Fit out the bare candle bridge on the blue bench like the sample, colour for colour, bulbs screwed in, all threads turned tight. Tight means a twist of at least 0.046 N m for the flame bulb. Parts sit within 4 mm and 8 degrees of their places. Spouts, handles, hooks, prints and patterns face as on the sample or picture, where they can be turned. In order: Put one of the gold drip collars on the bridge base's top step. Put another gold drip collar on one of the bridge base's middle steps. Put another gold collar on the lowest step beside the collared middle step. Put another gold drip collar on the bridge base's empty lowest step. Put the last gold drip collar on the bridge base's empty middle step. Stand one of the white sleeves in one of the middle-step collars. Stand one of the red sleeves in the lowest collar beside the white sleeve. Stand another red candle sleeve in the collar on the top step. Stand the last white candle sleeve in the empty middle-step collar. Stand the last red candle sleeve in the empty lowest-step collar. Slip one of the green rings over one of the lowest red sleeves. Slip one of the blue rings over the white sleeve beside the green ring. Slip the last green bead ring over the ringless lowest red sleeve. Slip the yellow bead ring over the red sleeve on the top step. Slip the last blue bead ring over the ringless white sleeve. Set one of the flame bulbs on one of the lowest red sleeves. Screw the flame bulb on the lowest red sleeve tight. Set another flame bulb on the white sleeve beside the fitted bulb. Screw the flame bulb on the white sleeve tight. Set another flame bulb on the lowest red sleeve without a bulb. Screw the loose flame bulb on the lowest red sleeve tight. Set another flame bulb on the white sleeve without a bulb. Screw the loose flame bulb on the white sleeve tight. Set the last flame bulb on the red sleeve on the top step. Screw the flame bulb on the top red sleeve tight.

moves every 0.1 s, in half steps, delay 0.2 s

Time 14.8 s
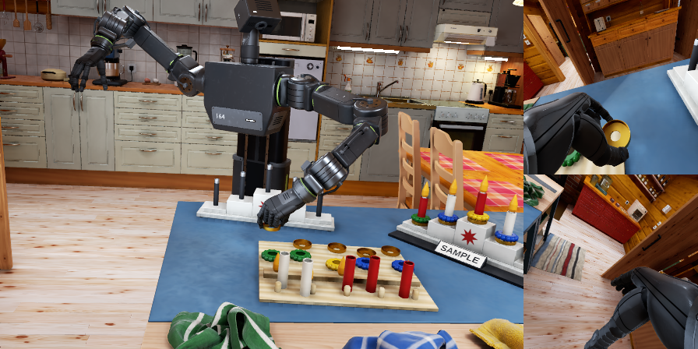C515 R378535586500600500457500410081t513490603i518589604m503590605r489590602l476588586e379486683 L511603518485592537593500537027t513489604i512435605m505464556r492466551l483467546e577541565

L496394607m500499499r500499498l500499498
L495396609
L496398612
L496406612
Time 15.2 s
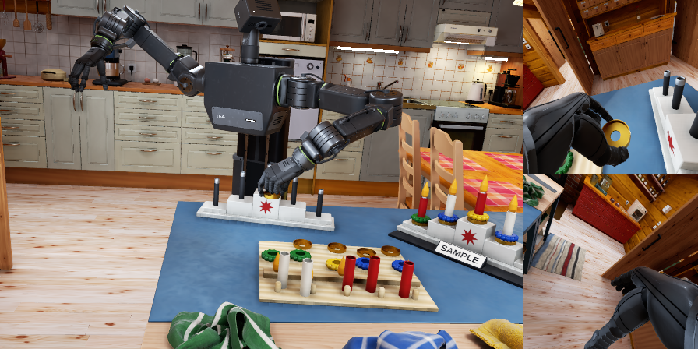C515 R378535586500600500457500410081t513490603i518589604m503590605r489590602l476588586e379486683 L510587533485592537593500537028t513489604i512434605m505463554r492466548l482465544e589535575

L498416608t501490499m500499499r500499499
L497436601
L498466588
L498496570
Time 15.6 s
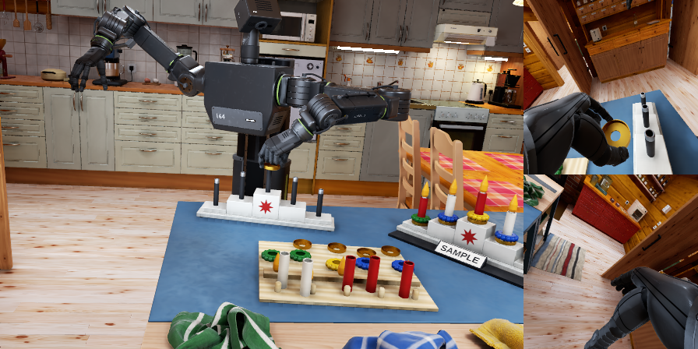C515 R378535586500600500457500410081t513490603i518589604m503590605r489590602l476588586e379486683 L510573550485592537593500537028t513489604i512434605m505462553r492465547l482465543e597532584

L499516547
L500522525
L500516513
hold
